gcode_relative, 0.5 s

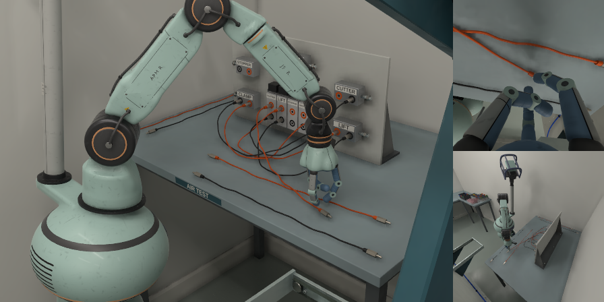R 352 -320 43, -1 -4 -100, -17 -98 4, 26, tips 0 28 102, 15 9 147, -15 8 146. Base. Camera -644 -1115 778, 59 68 -43, 74 -67 -4

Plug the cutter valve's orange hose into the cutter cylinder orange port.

G91 G1 X1.8 Y0.8 Z-24.6 A0.0 B-0.2 C-0.4 S25.9
